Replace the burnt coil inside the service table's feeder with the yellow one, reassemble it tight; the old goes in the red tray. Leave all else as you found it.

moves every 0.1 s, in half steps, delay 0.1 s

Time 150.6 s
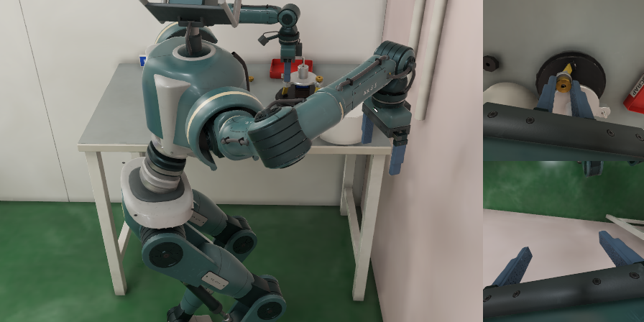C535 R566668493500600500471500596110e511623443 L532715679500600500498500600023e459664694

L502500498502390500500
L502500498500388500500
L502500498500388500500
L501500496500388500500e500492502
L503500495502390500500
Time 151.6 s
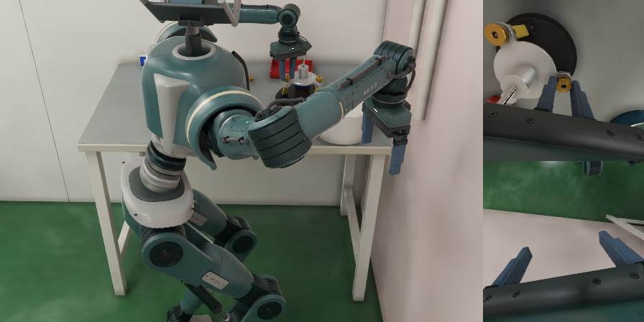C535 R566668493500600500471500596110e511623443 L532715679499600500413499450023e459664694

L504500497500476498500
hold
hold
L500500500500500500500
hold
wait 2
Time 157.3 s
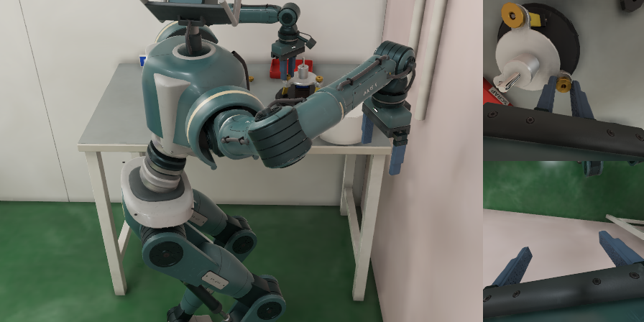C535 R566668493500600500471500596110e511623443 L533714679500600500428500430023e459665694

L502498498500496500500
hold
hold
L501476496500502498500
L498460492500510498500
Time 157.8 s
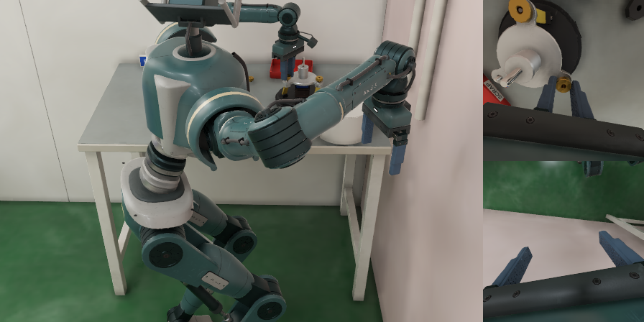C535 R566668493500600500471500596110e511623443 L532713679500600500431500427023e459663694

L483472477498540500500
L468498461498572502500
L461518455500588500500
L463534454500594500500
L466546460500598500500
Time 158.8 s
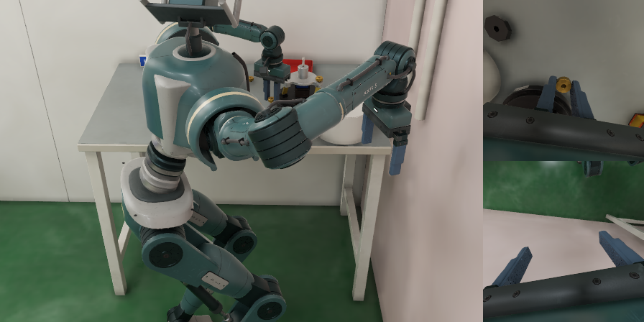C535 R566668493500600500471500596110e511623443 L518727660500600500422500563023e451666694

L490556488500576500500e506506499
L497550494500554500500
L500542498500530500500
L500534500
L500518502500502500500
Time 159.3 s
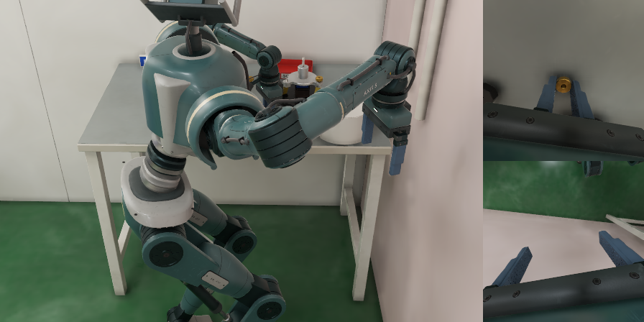C535 R566668493500600500471500596110e511623443 L516741658500600500465500594023e453668694

hold
hold
L500500500500500500500
hold
hold
hold
L500500500500500500514
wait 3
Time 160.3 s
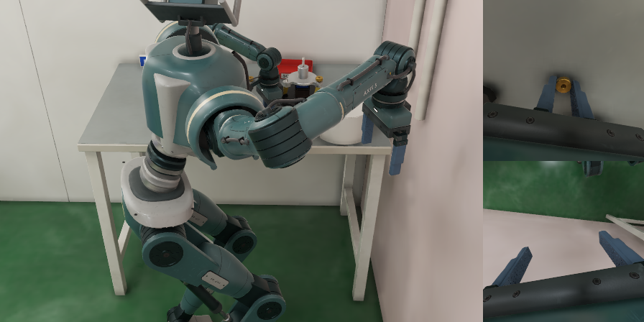C535 R566668493500600500471500596110e511623443 L517742658500600500466500594023e453669694

hold
hold
hold
L500484500500498500500
L500464502500500500500
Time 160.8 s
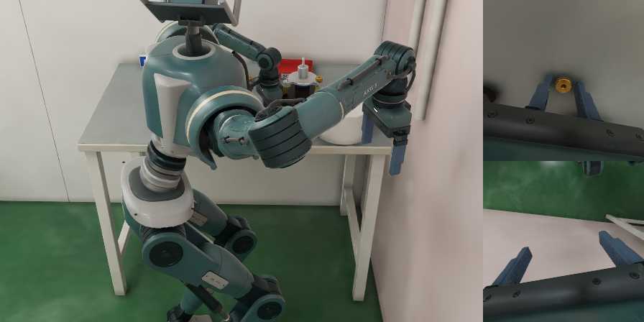C535 R566668493500600500471500596110e511623443 L517742658500600500465500594037e453669694

L505446503500512500500
L511438506500528500500
L520434508500556500500
L527434513500584500500
L533438514500596502500
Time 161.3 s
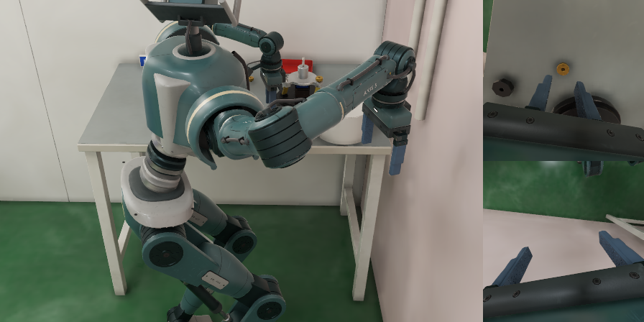C535 R566668493500600500471500596110e511623443 L519727659500600500488500599037e452666694

L536442516500600502500
L540446519500602500500
L545448520500602500500e538490499
L551452521500604500500e546486497
L555458524500604500500
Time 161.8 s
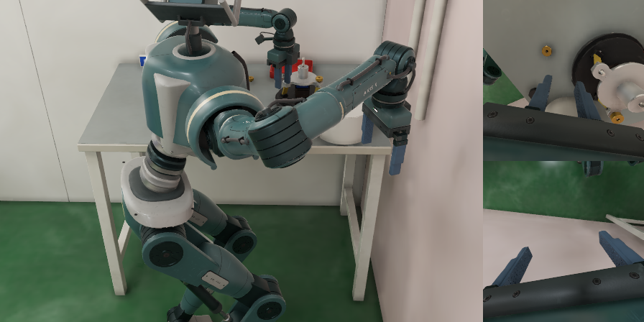C535 R566668493500600500471500596110e511623443 L529711664500600500573500568037e461664694

L556468526500604500500
L558476526502602500500
L562484527502602500500
L564494528500602500500
L564504528500600500500e546492487
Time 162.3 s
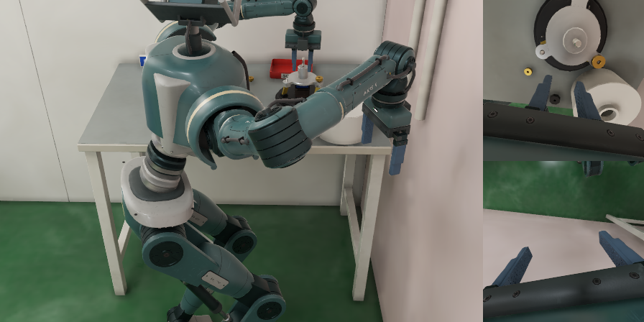C535 R566668493500600500471500596110e511623443 L545703671499600500597501476037e475663692

L562510527500600498500e544492485
L547516520502584498500e534502487
L525524512502560500500
L511518506500534500500
hold
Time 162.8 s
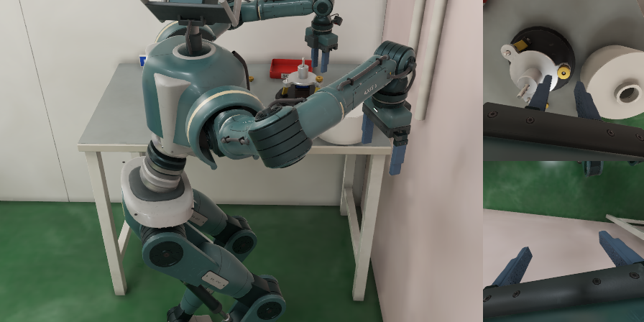C535 R566668493500600500471500596110e511623443 L559706677500600500550500413037e485663688

L500502500500502498500
hold
hold
L500512500500516500500
L500528502500534500500
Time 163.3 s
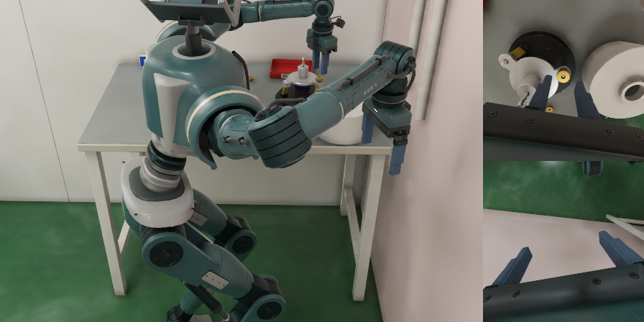C535 R566668493500600500471500596110e511623443 L559707677500600500545500411037e485663688

L498538502500530500500
L498540502500514500476
L500526500
L500510500
hold
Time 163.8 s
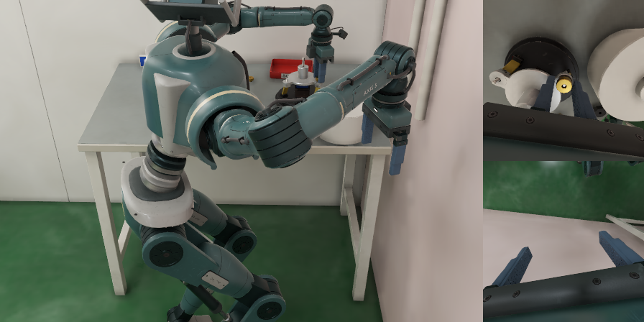C535 R566668493500600500471500596110e511623443 L559715677500600500527500404024e485666688

hold
hold
L500502500500454500500
L500502500502410500500
L500500500502394500500e500498500
L500500502500394500500
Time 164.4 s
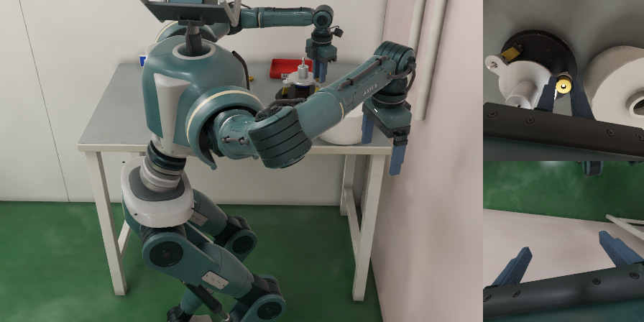C535 R566668493500600500471500596110e511623443 L559715677500600500557500418023e485667688

L500500502500392500500
L500500502500392500500
L500500502500392500500
L498500502502392500500e502498500
L498500502502392500500
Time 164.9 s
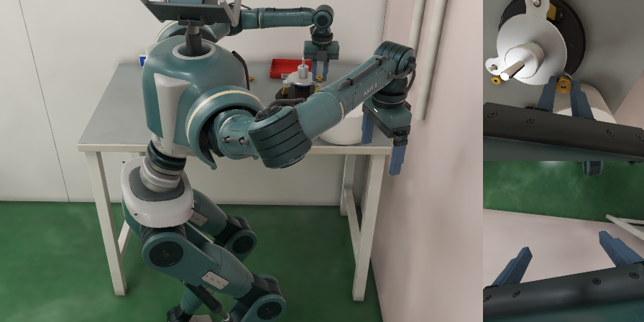C535 R566668493500600500471500596110e511623443 L559715677500600500600500506023e485668688

L498500502500392500500
L498500502500394500500
L498500500500394500500e500500500
L498500500502394500500
L498500500502394500500
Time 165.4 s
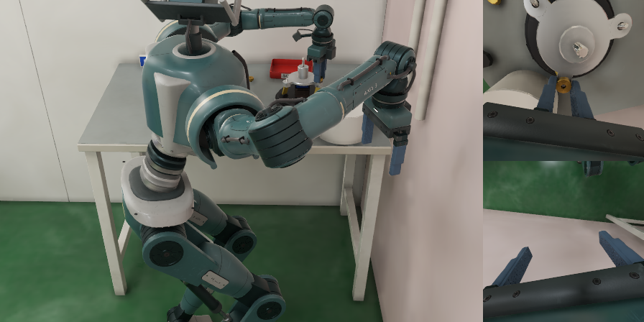C535 R566668493500600500471500596110e511623442 L559715677500600500547500588023e485668688

L498500500500392500500e496496503
L498500500500392500500
L498500500500394500500
L498500500500392500500
L498500500500392500500
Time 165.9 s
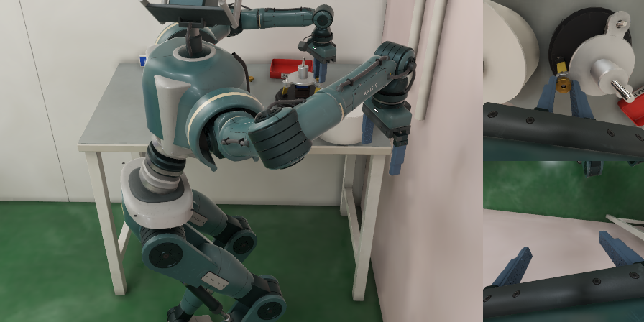C535 R566668493500600500471500596110e511624443 L559715677500600500450500587023e485668688

L498500500500392500500
L498500500500394500500e498498500
L498500500500392500500
L498500500502392500500
L500500500502392500500
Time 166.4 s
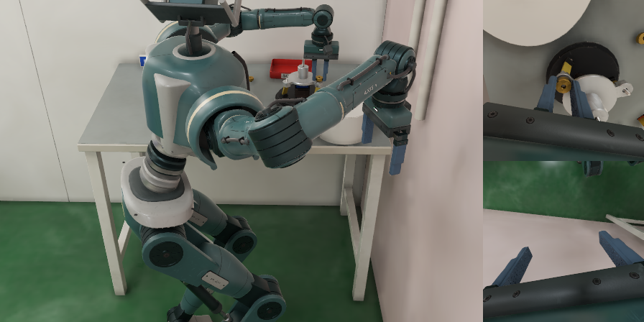C535 R566668493500600500471500596110e511623443 L559715677500600499400500502023e485669688

L500500500500394500500
L500500500500402498500e498500500
L500500500502438498500
hold
hold
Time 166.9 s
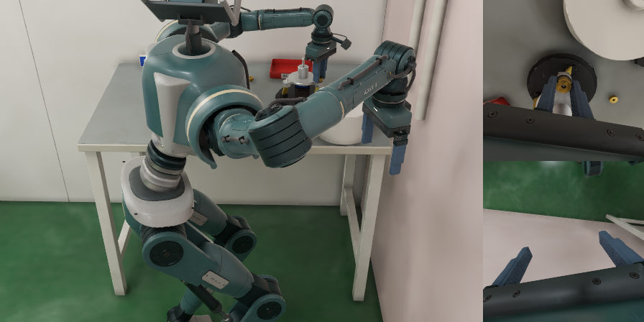C535 R566668493500600500471500596110e511623442 L559715677500600500434500425023e485669688

L500500500500500500500
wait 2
L500500500500524500513
L500500500500550500500
L500500500500576500500
L500500500500598500500
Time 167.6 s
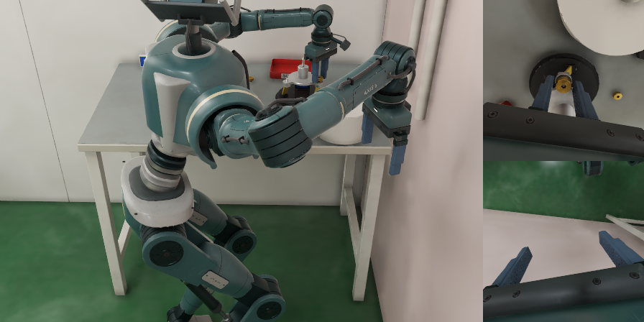C535 R566668493500600500471500596110e511623442 L559715677500600500423500437036e485670688

L500500500500606500500e498490502
L500500500500610500500
L500498500500610502500
L500500500500610502500
L500500500500608500500
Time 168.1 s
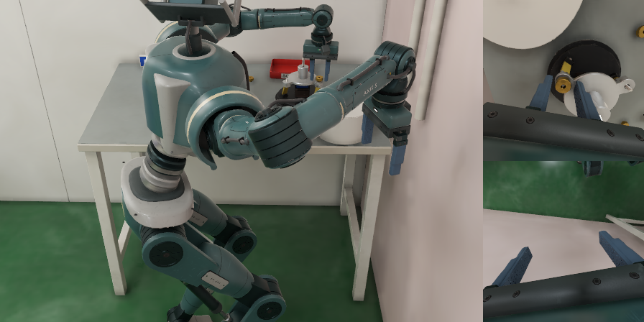C535 R566668493500600500471500596110e511623443 L559715677500600500405500530036e485668688

L500500500500608500500
L500500500500608500500
L500500498500608502500e504494499
L500500500500608502500
L502500500500610500500
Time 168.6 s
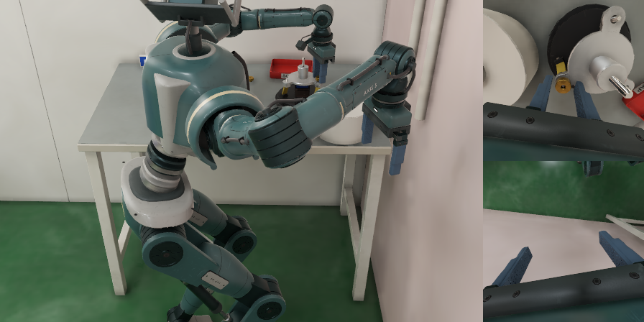C535 R566668493500600500471500596110e511623443 L559715677500600500477500597036e485668688

L500502500500610500500
L500500500500608500500e498492502
L500500500500608500500
L500498500500608500500
L500500500500608502500
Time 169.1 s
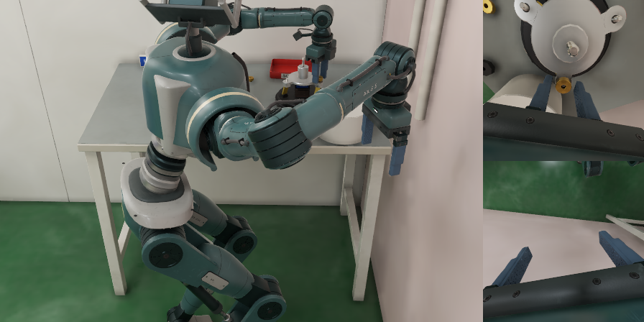C535 R566668493500600500471500596110e511624443 L559715677500600500572500569036e485667688

L500500500500608502500
L502500500500610500500e500494500
L500500500500608500500
L500500500500608500500
L500502500500596500478
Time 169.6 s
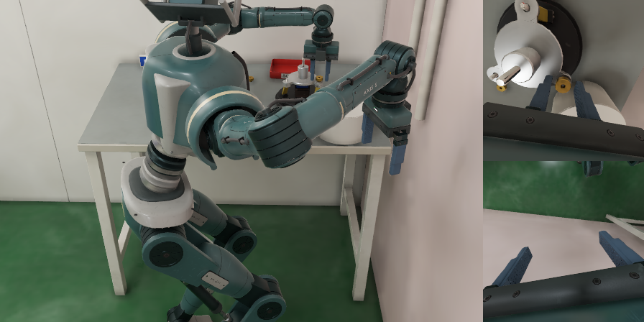C535 R566668493500600500471500596110e511623443 L559715677500600500596500473036e485666688

L500500500500538500500
L500500500500474500500
L502498498500428500500e500494500
L502498498500402500500
L500498498500392500500
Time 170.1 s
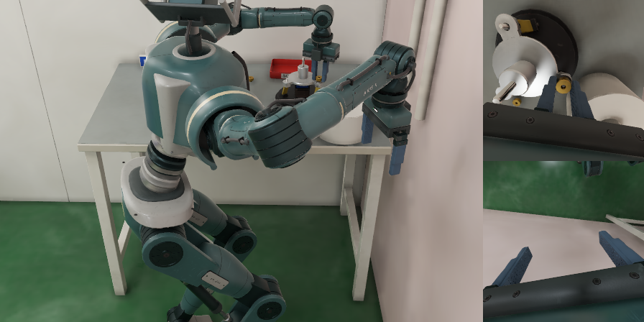C535 R566668493500600500471500596110e511623443 L559715677500600500592500460023e485666688

L500498498500390500500
L502498498500390500500
L502498498500392498500e500500500
L502498498500392498500
L502498498500390500500
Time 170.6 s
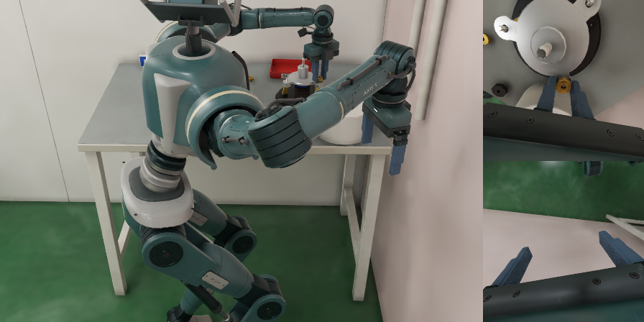C535 R566668493500600500471500596110e511623443 L559715677500600500582500558023e485667688

L502498498500390500500
L502498498502392498500e502498500
L502498498502392498500
L502498498500392498500
L502498498500392500500
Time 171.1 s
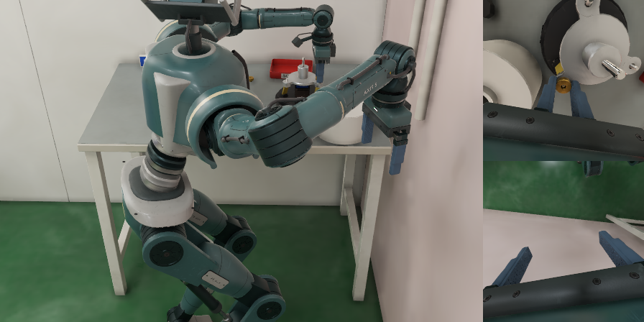C535 R566668493500600500471500596110e511623442 L559715677500600500491500600023e485668688

L502498498500392500500e500498500
L502498498500390498500
L502498498500390498500
L502498498500392500500
L502498498500392498500e502500500
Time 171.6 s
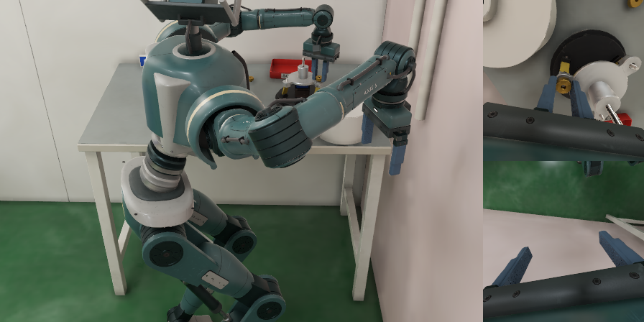C535 R566668493500600500471500596110e511623443 L559715677500600500410500543023e485669688

L502498498500392498500
L502498498500392498500
L502498498500390498500e502502500
L502498498500400498500
L502498498500438500500
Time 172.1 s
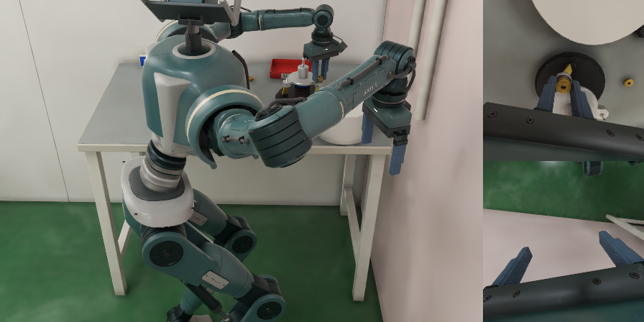C535 R566668493500600500471500596110e511623443 L559715677500600500417500444023e485670688

L502498498502478500500
hold
hold
L502498498500524498513
L502498498500552498500
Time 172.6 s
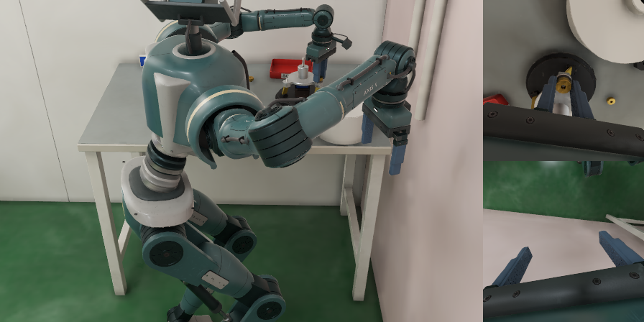C535 R566668493500600500471500596110e511623443 L559715677500600500436500423023e485670688

L500500500500578500500e498490502
L498500502500598502500
L498500502500608502500
L500500500500608500500
L500502500500608500500
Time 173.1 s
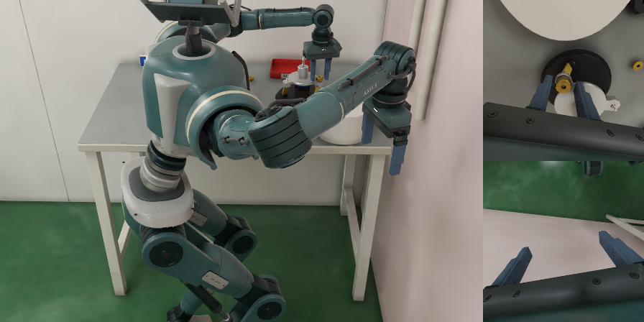C535 R566668493500600500471500596110e511623443 L559715677500600500401500489036e485669688

L500500500500610500500
L500500500500610502500
L500500500500608502500e504494499
L500500500500608500500
L500500502500610500500
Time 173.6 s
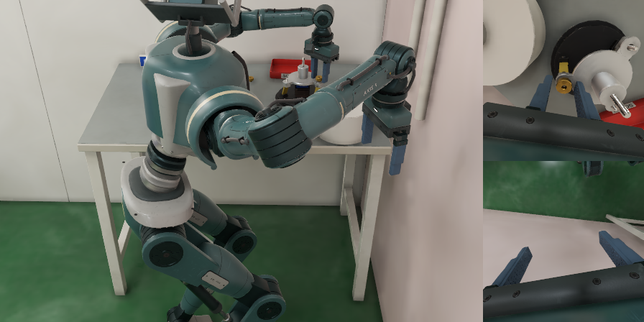C535 R566668493500600500471500596110e511623443 L559715677500600500440500580036e485668688

L500500500500610502500
L500500500500608502500e502494500
L500500500500608500500
L500500500498608500500
L500500500500610502500
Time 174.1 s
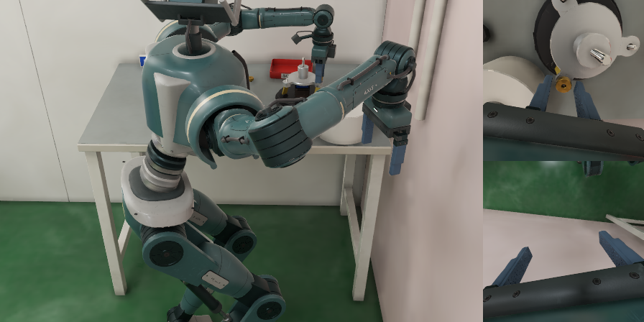C535 R566668493500600500471500596110e511623442 L559715677500600500538500592036e485667688

L500500500500608500500e498490502
L500500500500610500500
L500498502500608500500
L500500500500608500500
L500502500500608500500
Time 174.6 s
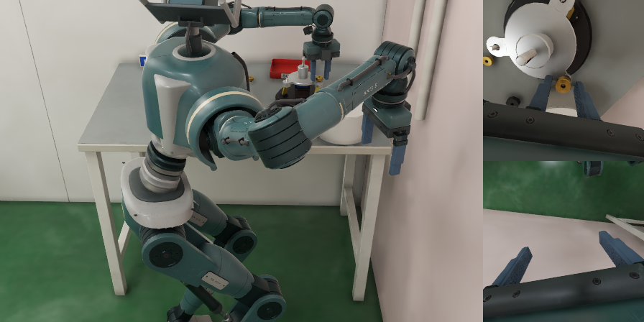C535 R566668493500600500471500596110e511623443 L559715677500600500599500514036e485666688

L500500500500610500500
L500500502500598502478
L500500500500540500500e502496500
L500500500500474500500
L500500500500426500500
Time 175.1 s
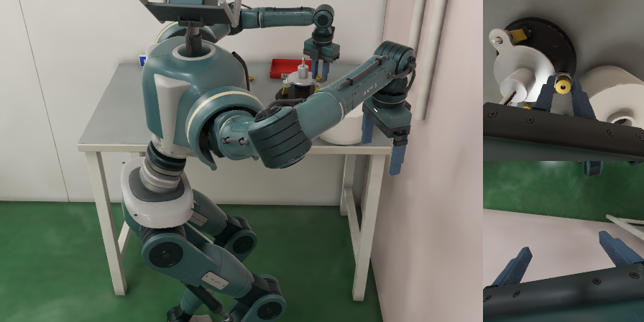C535 R566668493500600500471500596110e511623443 L559715677500600500578500437024e485667688

L500500500500402500500
L500500500500394500500e502498500
L500500500500392500500
L502500500502390500500
L502500500502392500500
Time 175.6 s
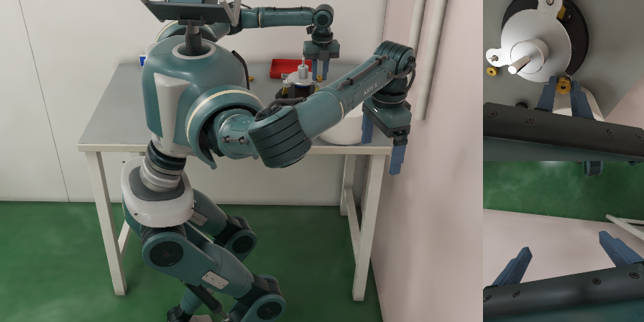C535 R566668493500600500471500596110e511623443 L559715677500600500598500520023e485667688

L502500500500392498500e502500500
L502500500500390498500
L502498500502390498500
L502498500502390498500e502500500
L502498500502392498500
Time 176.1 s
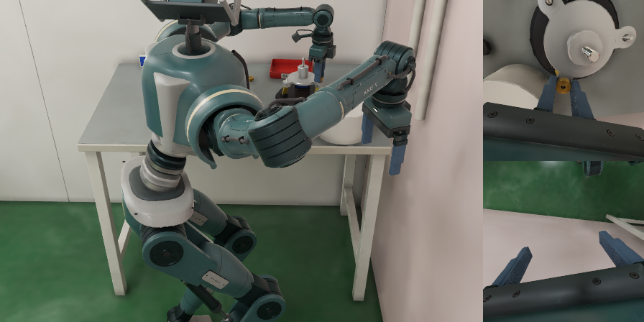C535 R566668493500600500471500596110e511623442 L559715677499600500533500594023e485668688

L502498500502392498500
L502498502500392500500e500502500
L502498502500390500500
L502498502502392498500
L502498502502392498500e502500500
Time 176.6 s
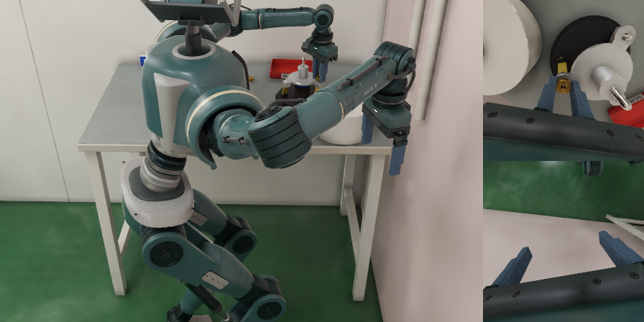C535 R566668493500600500471500596110e511623443 L559715677499600499435500576023e485668688

L502498502502390500500
L502498502502390500500
L502498502502390498500e500500500
L502498502500390498500
L500498502500392498500
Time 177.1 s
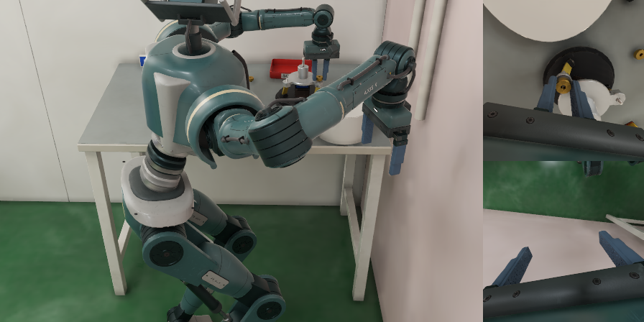C535 R566668493500600500471500596110e511623442 L559715677500600500401500483023e485669688

L500498502502400500500e498500500
L500498502502436500500
hold
hold
hold
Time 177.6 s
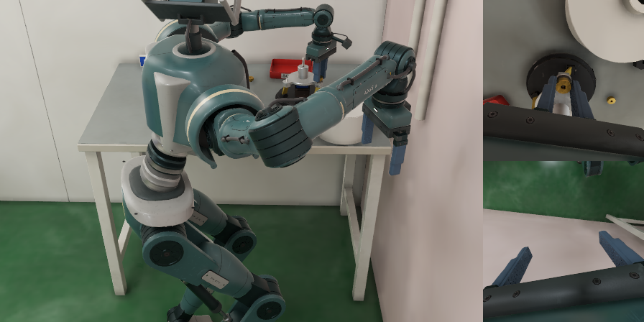C535 R566668493500600500471500596110e511623442 L559715677500600500435500424023e485669688

L500498502500522500513
L500498502500550500500
L500500500502578500500
L500502498500598500500
L500500500500606500500e498492502
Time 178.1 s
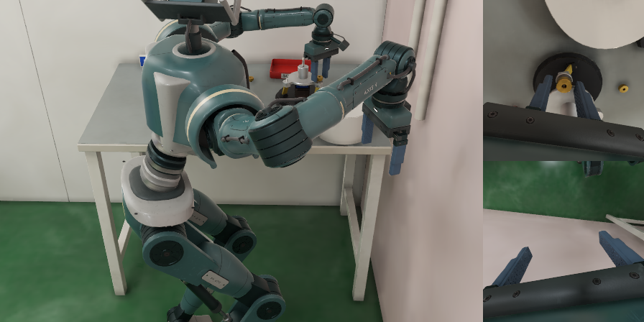C535 R566668493500600500471500596110e511623442 L559715677500600500413500451036e485669688

L500500500500608500500
L500500500500608500500
L500500498500610502500
L500500498500608502500
L500500500500608500500e502496500
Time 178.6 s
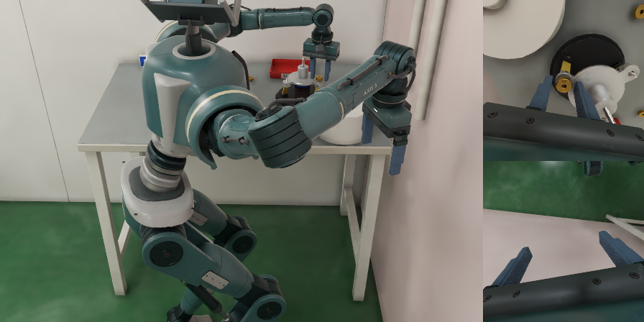C535 R566668493500600500471500596110e511623443 L559715677500600500413500549036e485668688

L500500500498608500500
L498502500500608502500
L500502500500608502500
L500500500500608500500e500492502
L500498500500608500500
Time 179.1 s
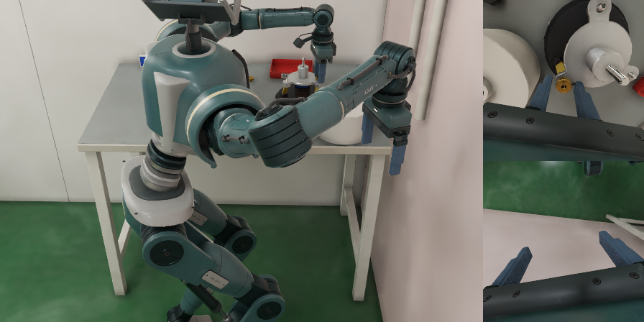C535 R566668493500600500471500596110e511623442 L559715677499600500498500600036e486668688

L500498500500608500500
L500500500500610500500
L500502500500608500500
L500500500500608500500e502496500
L500500500500610500500
